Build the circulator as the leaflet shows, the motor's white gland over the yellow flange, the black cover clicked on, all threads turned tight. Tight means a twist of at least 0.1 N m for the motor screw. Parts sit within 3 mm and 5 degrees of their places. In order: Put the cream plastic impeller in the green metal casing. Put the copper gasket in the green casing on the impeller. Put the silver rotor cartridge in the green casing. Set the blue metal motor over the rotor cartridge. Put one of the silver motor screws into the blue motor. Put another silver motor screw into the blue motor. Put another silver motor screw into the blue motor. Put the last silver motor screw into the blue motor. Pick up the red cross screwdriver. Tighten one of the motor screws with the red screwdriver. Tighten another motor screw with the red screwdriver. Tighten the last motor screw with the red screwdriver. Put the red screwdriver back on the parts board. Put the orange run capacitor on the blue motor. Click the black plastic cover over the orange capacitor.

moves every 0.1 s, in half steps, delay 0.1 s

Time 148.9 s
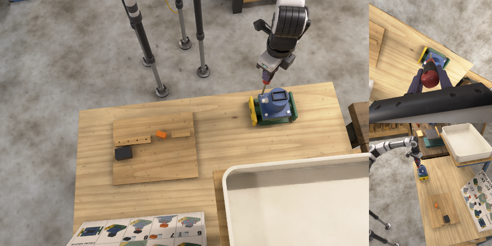C570 R546693358500600500555500584033e555651447

R502500499498376501500
R502500499498376501500
R502498499500376500500
R502498499500376500500
R502500499500376500500
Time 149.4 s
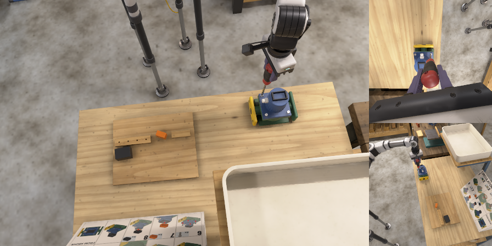C570 R547693358501600500451500587033e554647447

R502500501498376501500
R501500502498376501500
R501500502498376501500
R501498502500376500500
R501500502500376500500e496488501
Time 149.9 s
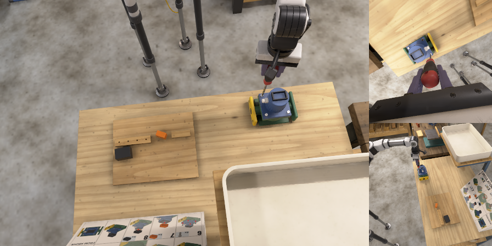C570 R547693358501600500400501497033e553642448

R500500500500376500500
R500500500498376501500
R501498502498376501500
R501498502498376501500
R499498502501376502500e494480502
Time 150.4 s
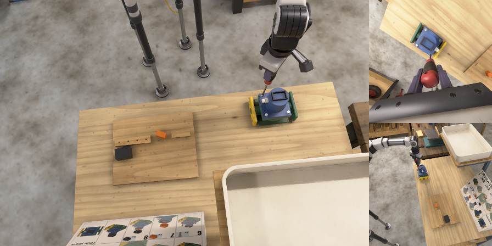C570 R547693358500600500457500410033e552637449

R498500501500376500500
R498500501500376500500e496490501
R498500501500376500500e502508501
R500500500499384502500e504512501
R500506500500424500500
